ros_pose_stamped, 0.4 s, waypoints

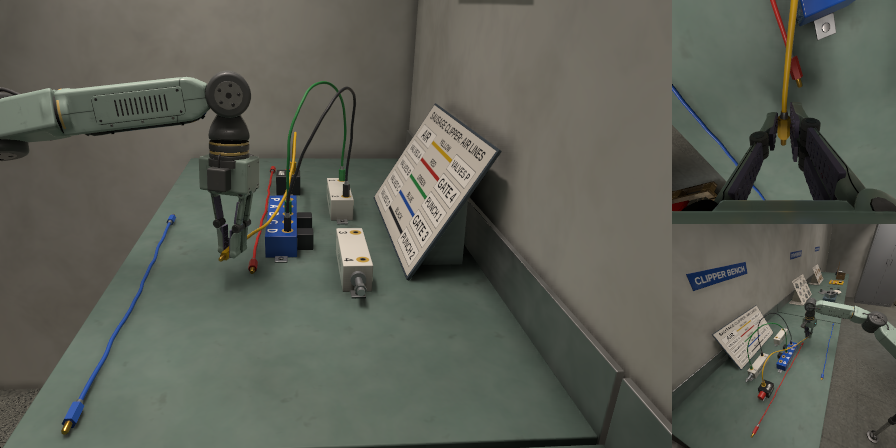R 831 -228 71, -3 -8 -100, 94 -35 0, 14. Base. Camera 934 -1074 452, 8 92 -38, 100 -8 2
pose: {position: {x: 0.8309, y: -0.2285, z: 0.0712}, orientation: {x: 0.822, y: 0.568, z: -0.036, w: 0.026}}
gripper: {position: 0.0141}
base: {forward: 0.0000, left: 0.0000, turn_left: 0.000}

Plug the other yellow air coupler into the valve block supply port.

pose: {position: {x: 0.8332, y: -0.2216, z: 0.0891}, orientation: {x: 0.830, y: 0.551, z: 0.064, w: -0.052}}
gripper: {position: 0.0005}
base: {forward: 0.0001, left: 0.0000, turn_left: 0.000}
